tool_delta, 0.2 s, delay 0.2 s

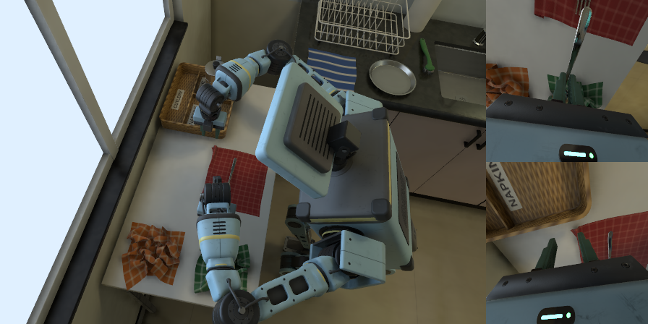R -41 1104 751, 0 100 0, 98 0 -20, 41. L -5 1100 404, 0 100 1, 98 0 -20, 6. Base. Camera 1183, 6 87 50, 100 -7 0

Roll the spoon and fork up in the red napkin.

R500500500500500500500 L511500501500500500499 B500500500
